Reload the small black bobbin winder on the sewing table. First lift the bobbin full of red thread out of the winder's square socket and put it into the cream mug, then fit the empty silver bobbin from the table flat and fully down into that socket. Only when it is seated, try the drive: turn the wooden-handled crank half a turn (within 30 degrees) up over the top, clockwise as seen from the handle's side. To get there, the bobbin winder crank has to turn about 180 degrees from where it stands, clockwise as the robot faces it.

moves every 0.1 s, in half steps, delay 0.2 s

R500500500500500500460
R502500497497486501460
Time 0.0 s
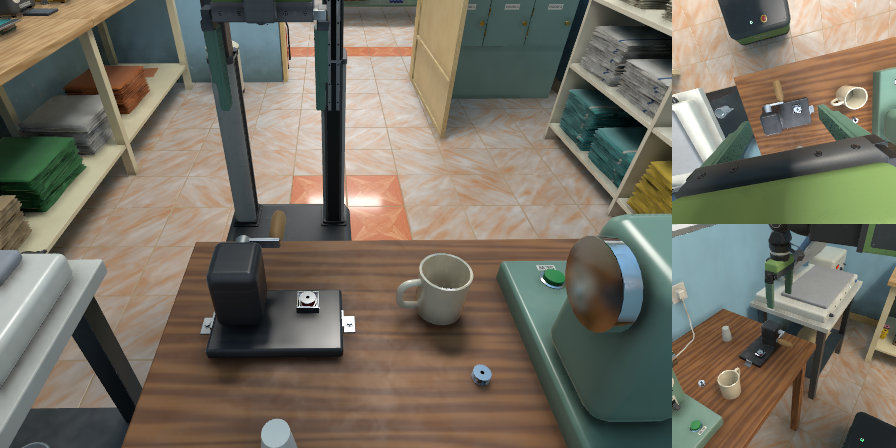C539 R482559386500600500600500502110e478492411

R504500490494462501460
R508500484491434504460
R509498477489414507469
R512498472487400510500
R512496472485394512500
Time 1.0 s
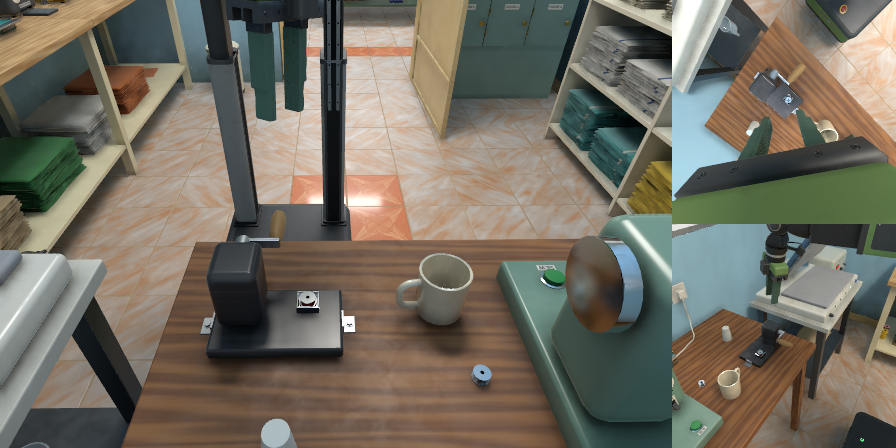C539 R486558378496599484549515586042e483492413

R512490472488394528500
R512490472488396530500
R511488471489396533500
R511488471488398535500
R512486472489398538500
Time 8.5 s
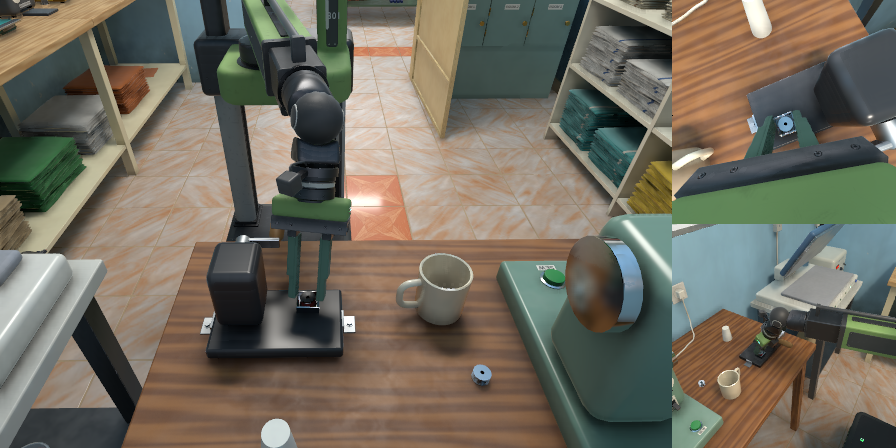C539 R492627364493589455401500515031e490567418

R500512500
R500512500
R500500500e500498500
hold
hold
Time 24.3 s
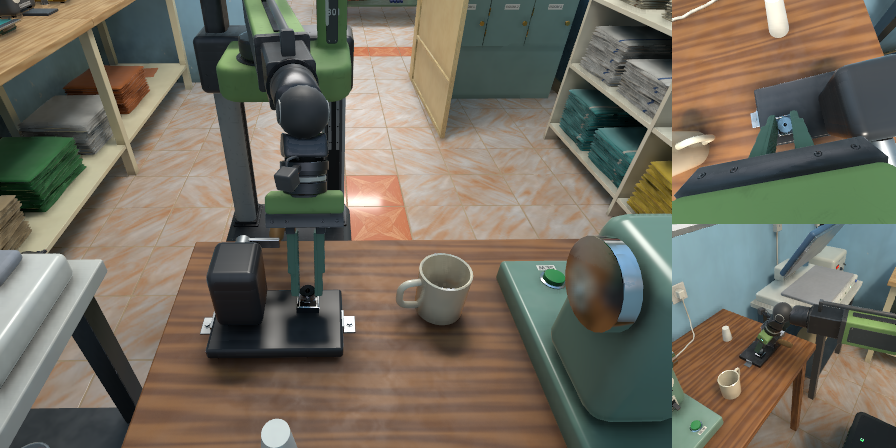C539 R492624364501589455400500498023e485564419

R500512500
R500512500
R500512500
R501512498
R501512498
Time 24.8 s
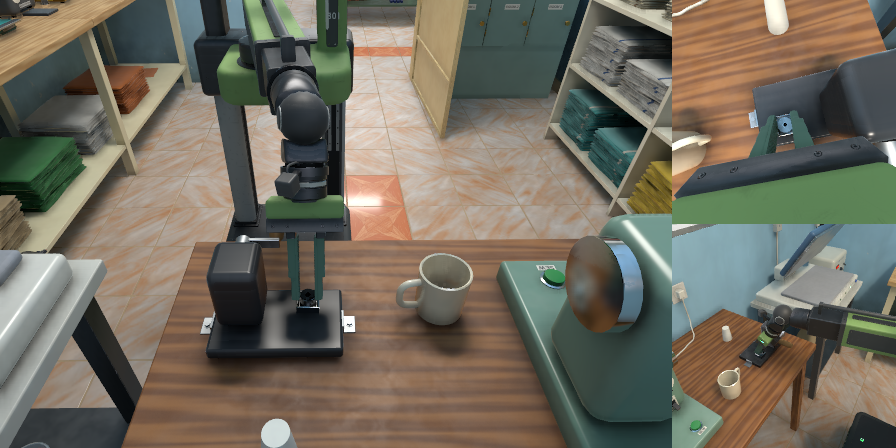C539 R492627364501589454400500498023e485567419

R501512498
R500512500
R500512500
R501502498e498498499
R501502498503500499500e499496497
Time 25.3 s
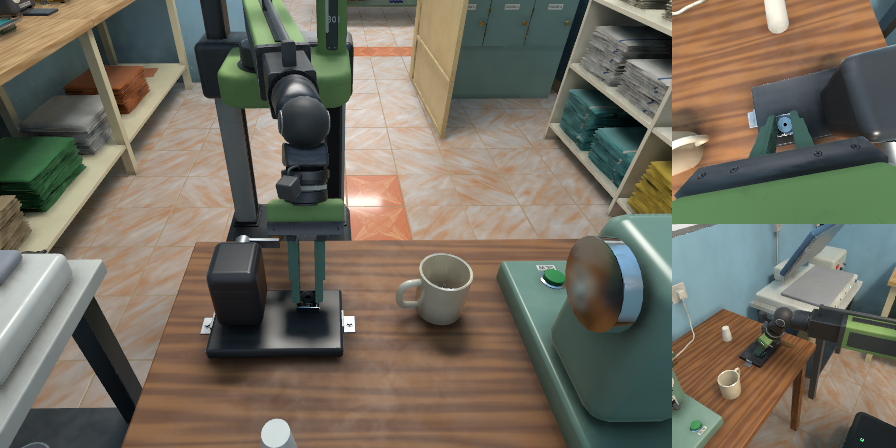C539 R492628364501588453400500498023e486569419

hold
hold
hold
R501500498500500500510
R501498498498500499508
hold
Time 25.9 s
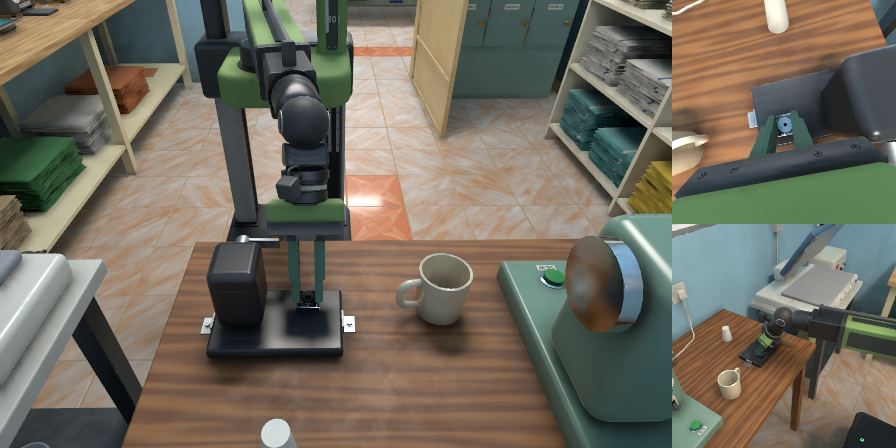C539 R492628364501588453400500498023e486569419

hold
hold
hold
hold
hold
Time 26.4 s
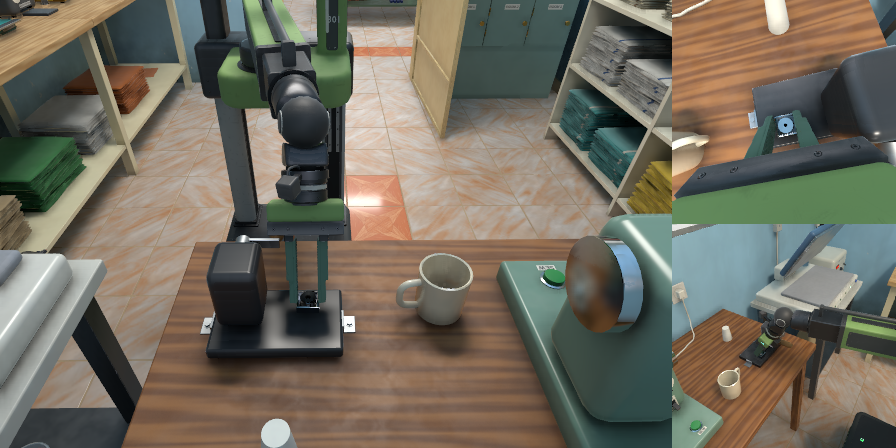C539 R492628364501588453400500498031e485569420

R500496500
R498484499e500484500
R500466500e500466500
R500448500e501454503
R500434500e501446510
R500430500e500444512
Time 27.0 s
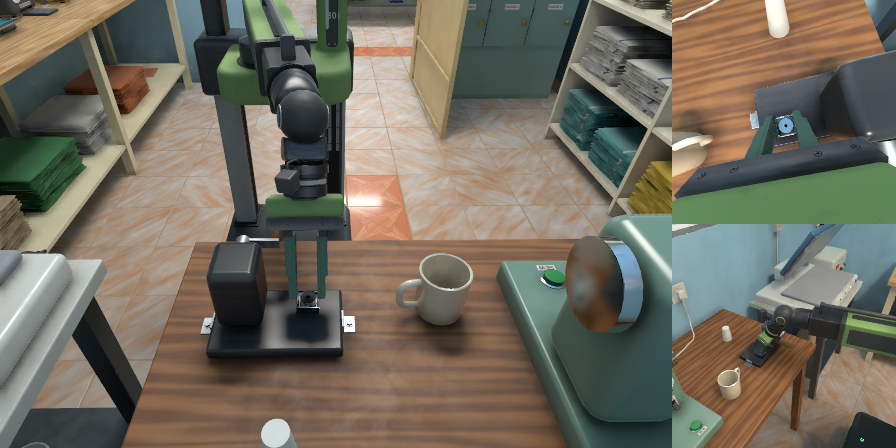C539 R492624364501588453400500498031e485566420

R500430500e501444510
R500434500e501444506
R500438500e500444500
R500450500e501444491
R500466500e501462491
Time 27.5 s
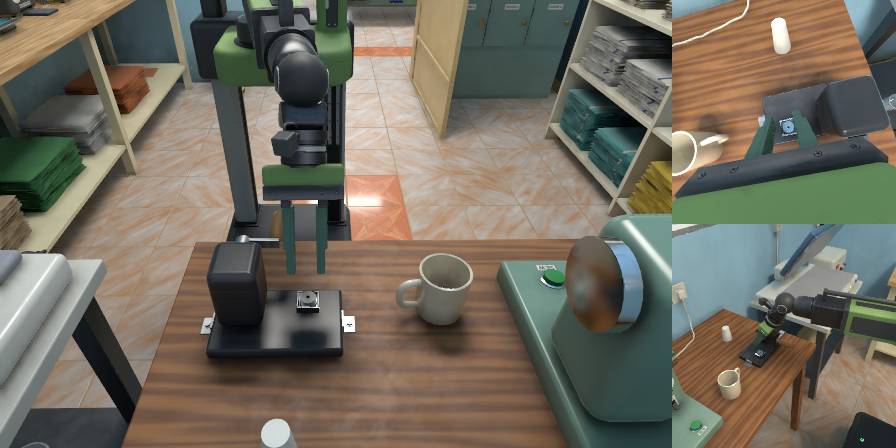C539 R492611364501587451400500498031e485554421

hold
hold
hold
R492494514494502501509
R483490532491502504500
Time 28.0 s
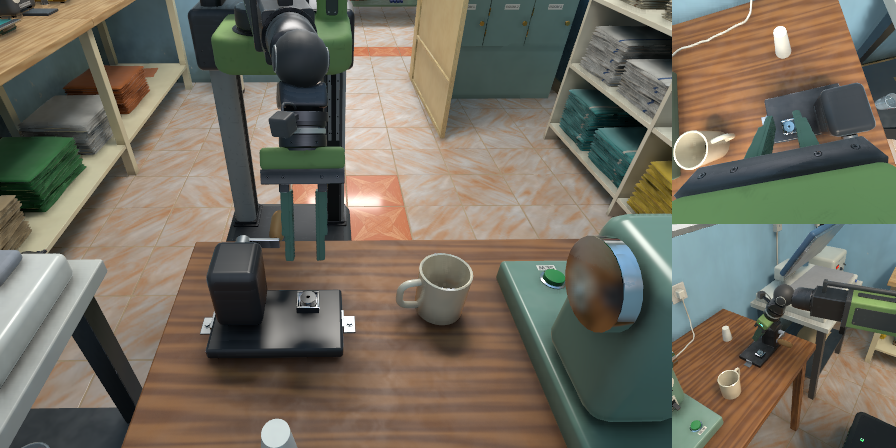C539 R492606364501588453400500498031e485547420

R467494562495508504500
R456504583502514504500
R449516595513520501500
R450524596523522497500
R457530582531522496500
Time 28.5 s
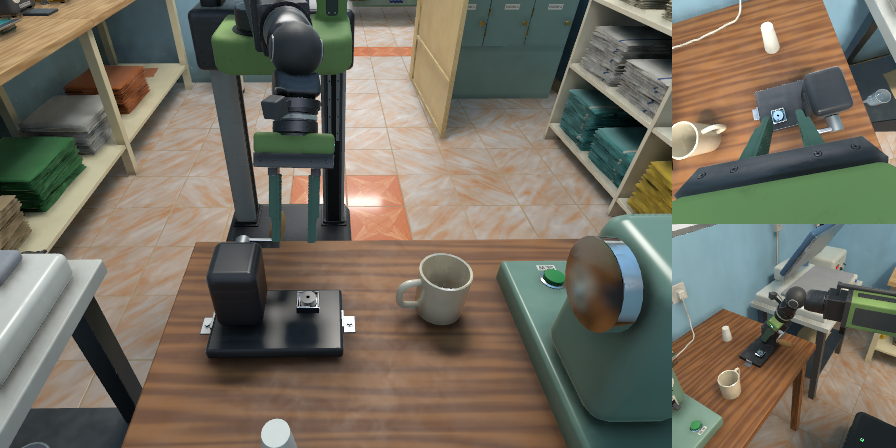C539 R486605375497587451400498504040e483547430

R467530562534520495500
R480526537530516493500
R490518520525510494500
hold
hold
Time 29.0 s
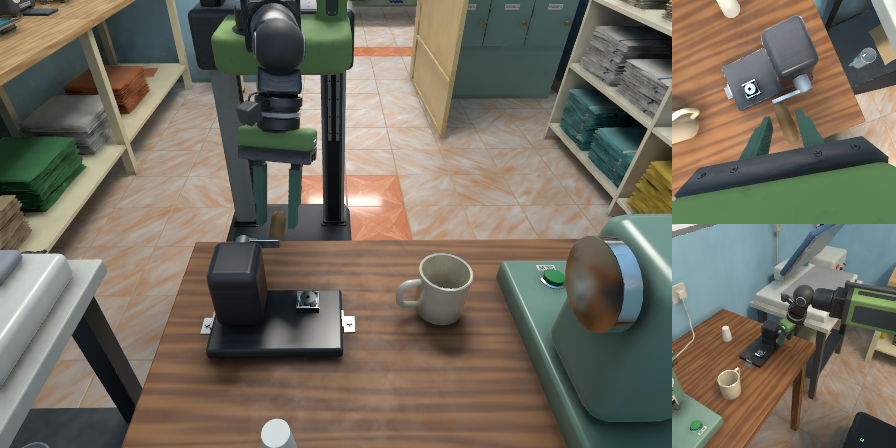C539 R479611389495595470402500518040e478547434

R500502500
hold
hold
R500506500
R500518500e501518498
R500534500e501534498
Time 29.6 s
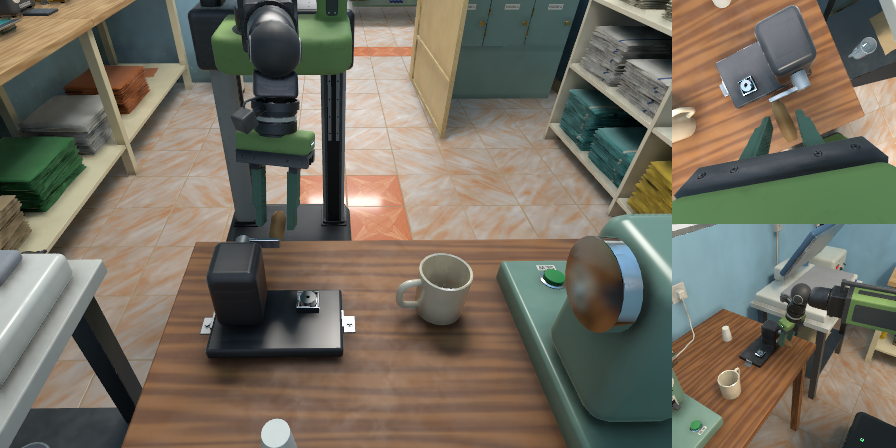C539 R478612390495597475402500519040e477547431

R500544500e501544498
R500542500e501542498
R500528500e501526498
hold
hold
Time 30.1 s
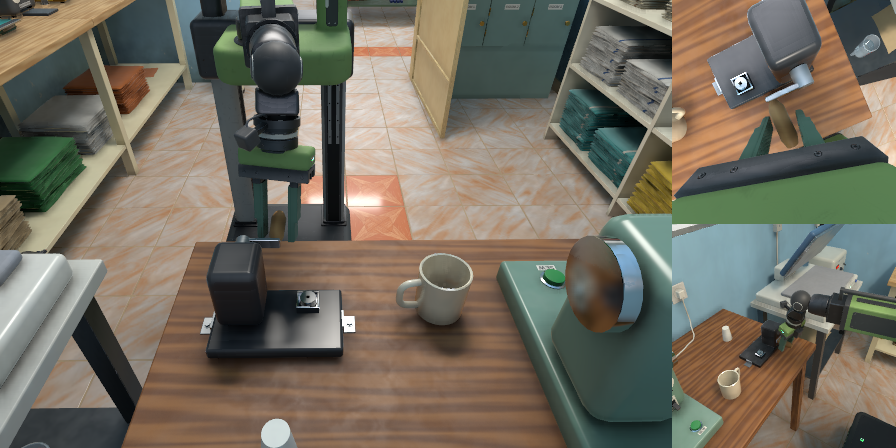C539 R478619390495597475402500519040e477553431

hold
R500498500500502500497
hold
R500500500500500500497
hold
R501500498500500500497
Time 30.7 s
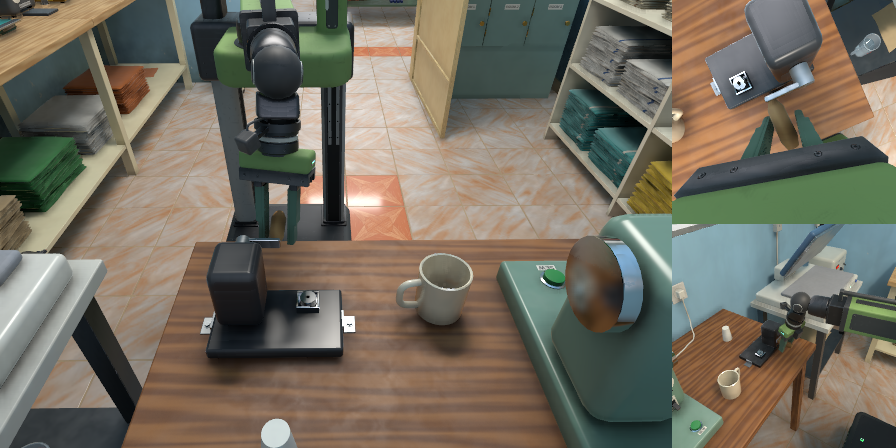C539 R478620390495597475402500519037e477555431

hold
R501500498500500500497
hold
hold
R501496498496500507500
R498490496492500516500
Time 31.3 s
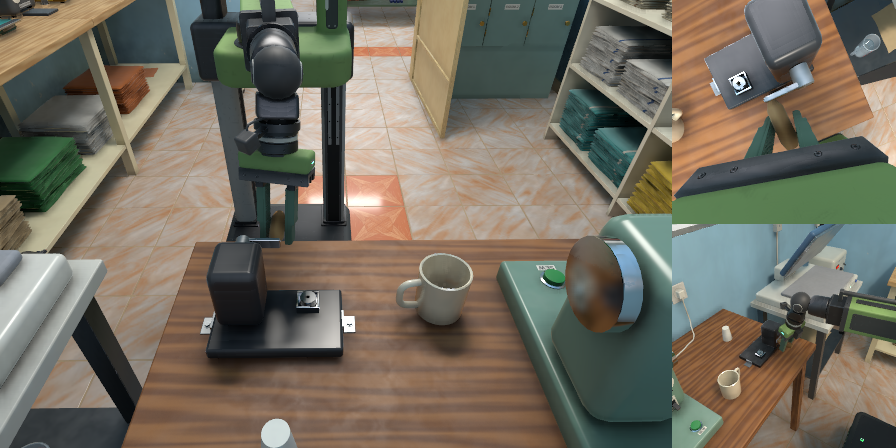C539 R478620390495597475402500519031e477555431

R495484497488500528500
R493476496485500536500
R492470498487500541500
R490464496488500542500
R489460498493500542500
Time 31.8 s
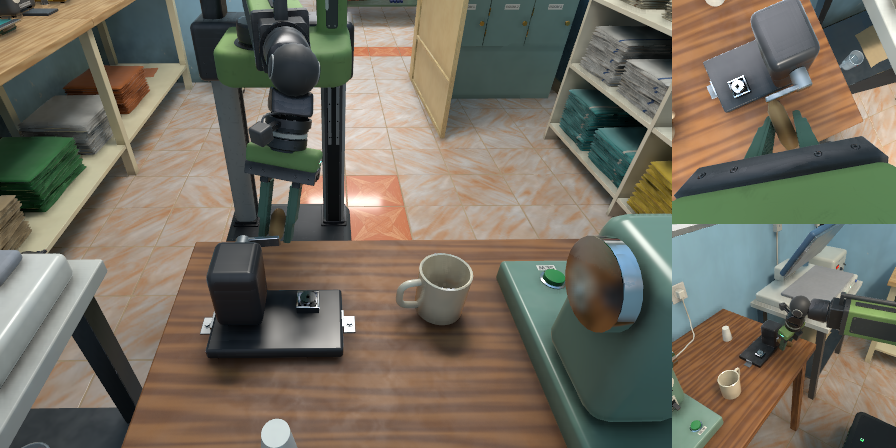C539 R477618389482593469402488518031e483555434

R488458500497502543500
R482462503507506542500
R475468503515510540500
R464474506520516533500
R455480505521518527500
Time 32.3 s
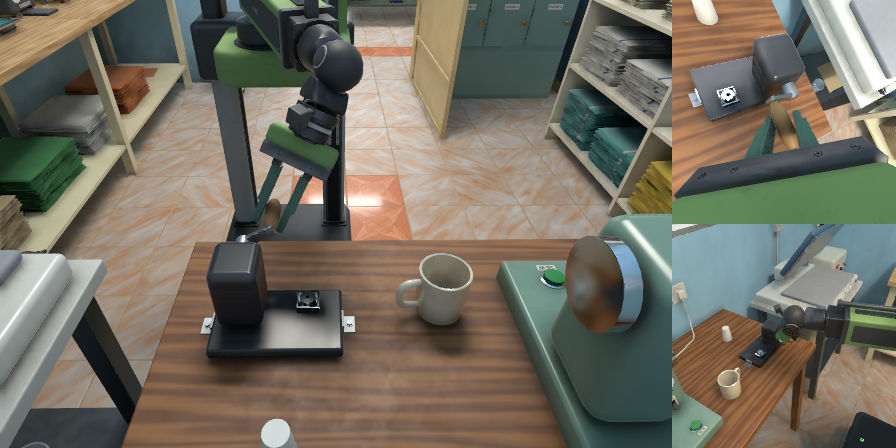C539 R475611389457583465410462519031e496555436

R452486506517516518500
R449490504512514512500
R452494501504508505500
R453498499498504499500
R454504498493500493500
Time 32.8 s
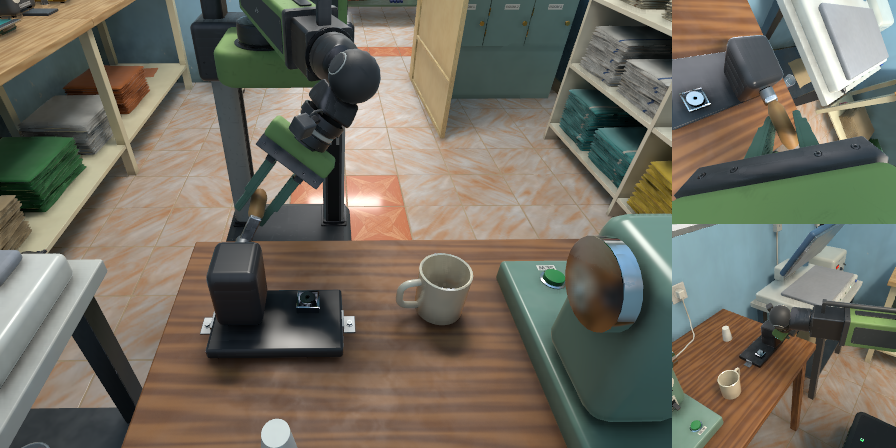C539 R467606390438576481422441520031e500555426

R457510497488498488500
R460516496487496483500
R466522498486496480500
R471526498488498474500
R477530500488500469500
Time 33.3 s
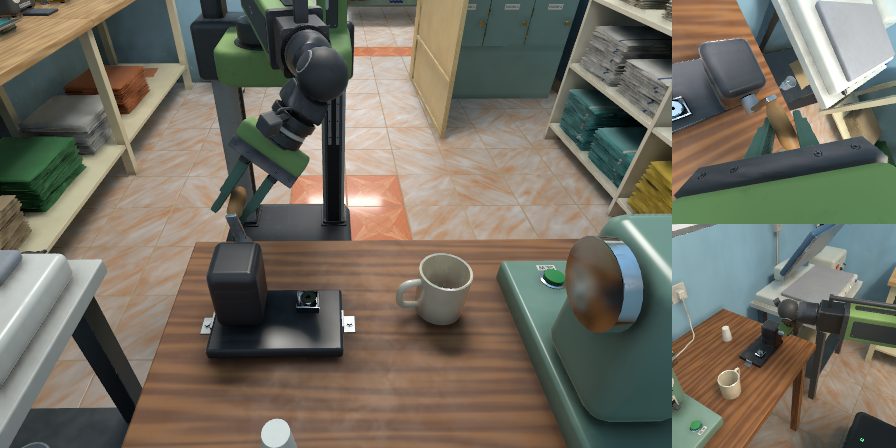C539 R458607389443579477418447522032e489555429

R482534498494502464500
R487536499499504460500
R493536500505506458500
R499534502511506460500
R502532504519506462500
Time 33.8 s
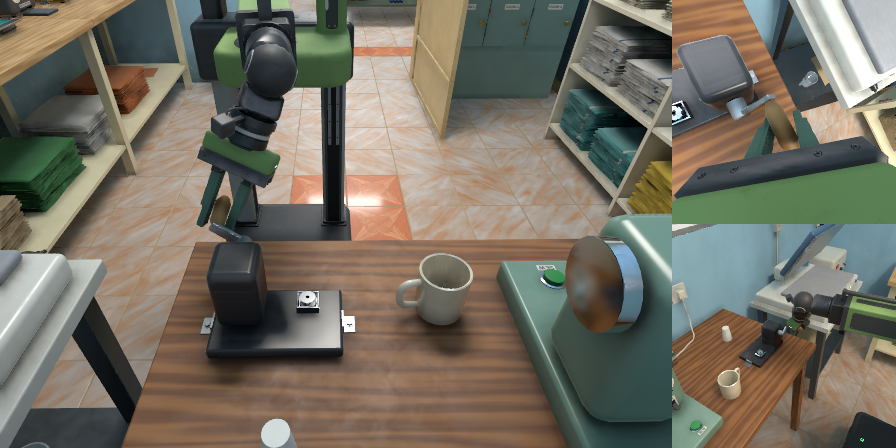C539 R452614389463588472408469523032e474555433

R504528505524506465500
R503522507531506469500
R503516507535504474500
R502510504531502479500
R502504501523502486500
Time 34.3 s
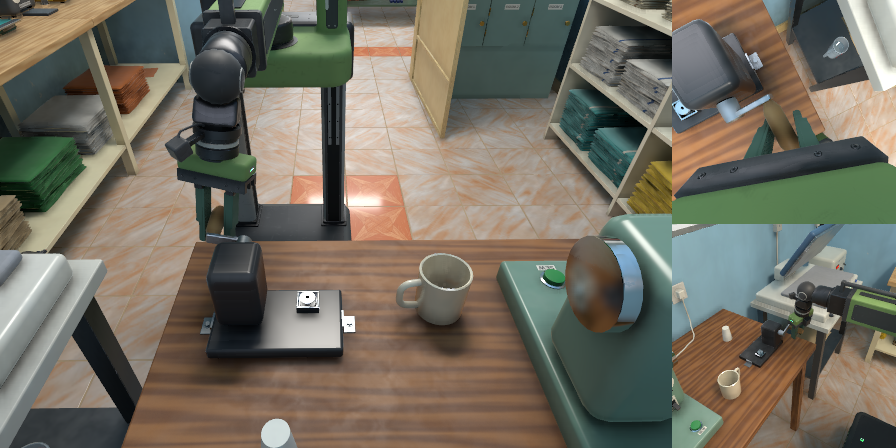C539 R453621390489598485403493524032e459555425

R499502497512502491500
R498500496507502497510
R498500496503502499508
R499500497
hold
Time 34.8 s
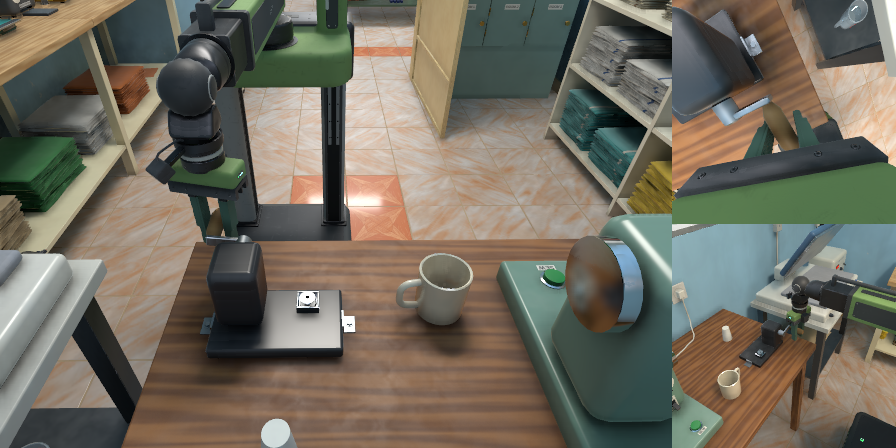C539 R453622391500600500403500523038e454555416

hold
hold
R500496500
R500486500e500486500
R500468500e500470500
R500450500e500454500
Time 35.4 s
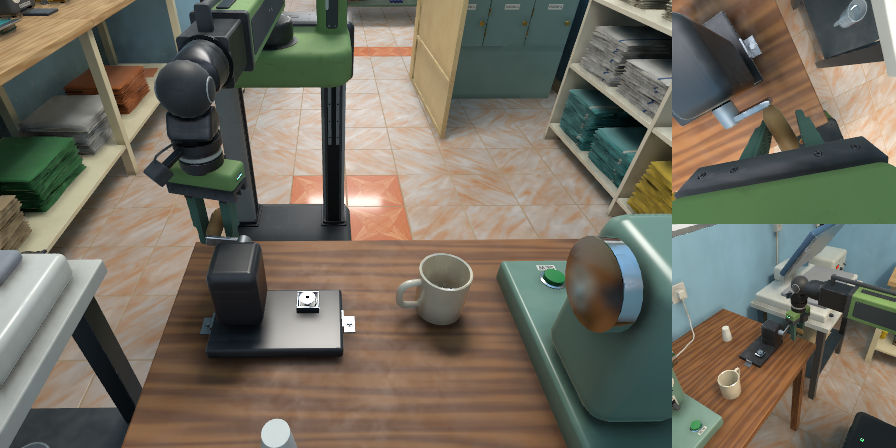C539 R453622391500600500403500524039e454555416

R500436500e500446500
R500428500e498444499
R500432500e498444499
R500430500e498444499
R500432500e500444500
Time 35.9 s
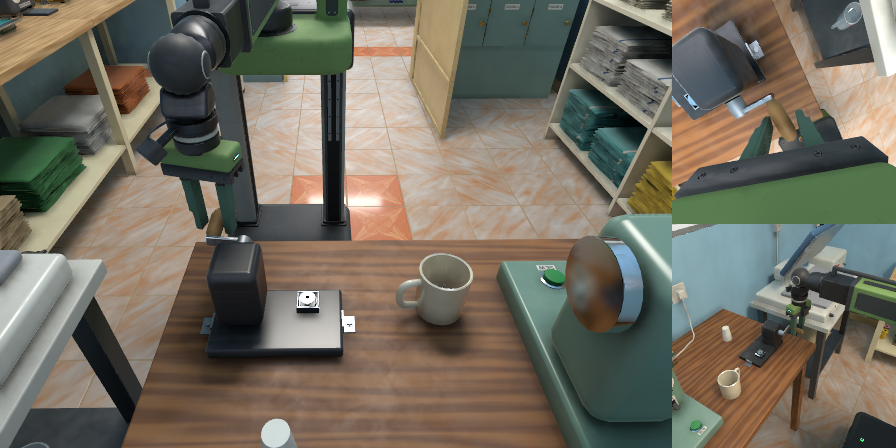C539 R453613391500600500403500524039e454546416

R500440500e500444500
R500454500e500454500
hold
hold
hold
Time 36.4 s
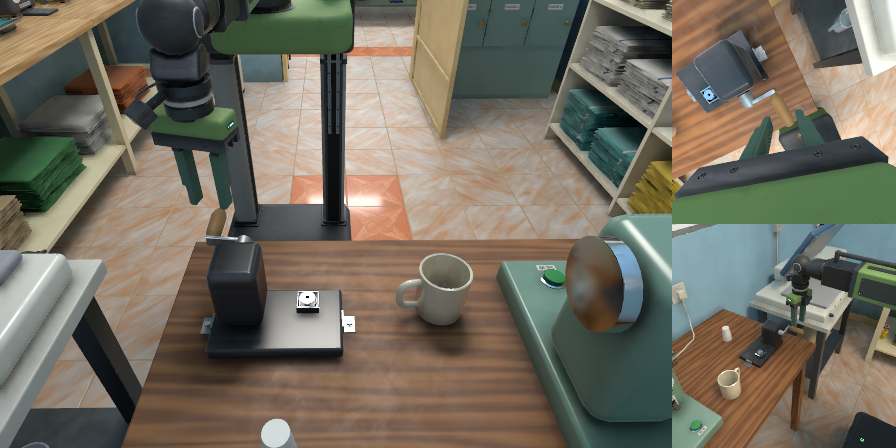C539 R453600391500600500403500524039e454533416

hold
hold
hold
hold
hold
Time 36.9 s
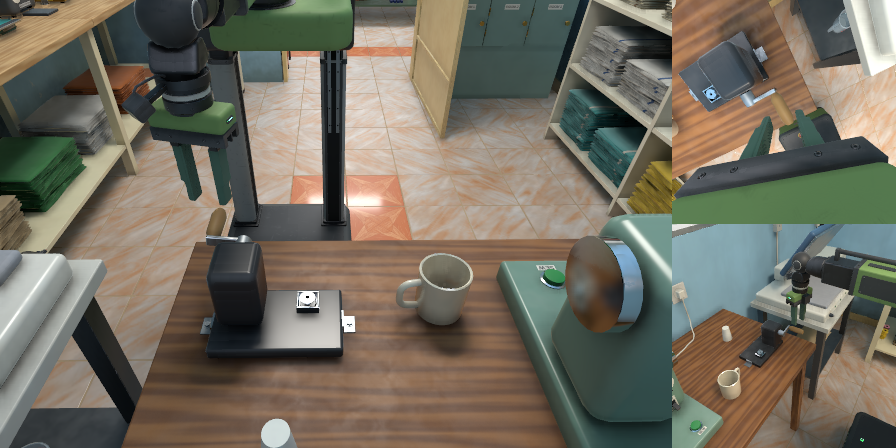C539 R453599391500600500403500524039e454532416

hold
hold
hold
hold
hold
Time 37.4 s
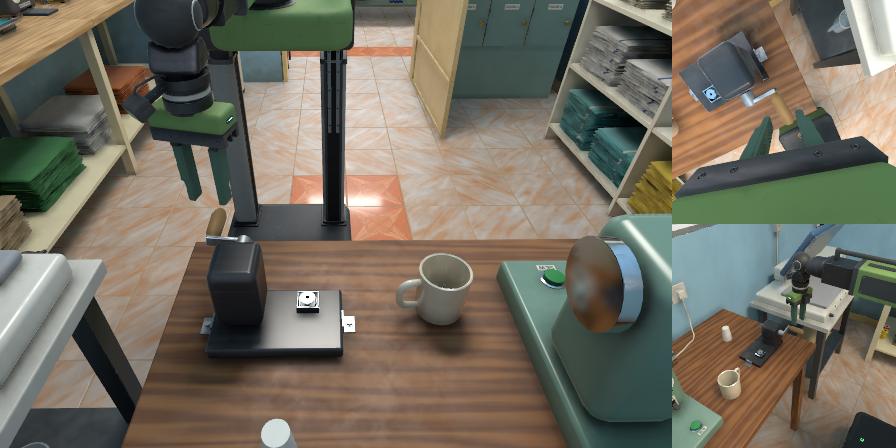C539 R453599391500600500403500524039e454532416

done
